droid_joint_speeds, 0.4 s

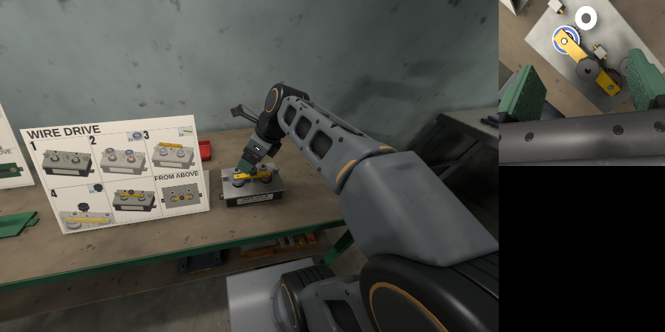R joints -1 -17 111 21 72 124, 384 71 165, 24 34 -91, 81 -59 -1, 85. Torso joints 270. Base. Camera 21 150 483, 71 -14 -69, -20 -98 0

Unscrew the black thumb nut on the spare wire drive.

[-0.32, 0.24, -0.18, -0.68, 0.29, 1.41, 0.51, 0.000, 0.000, 0.000, 0.000]
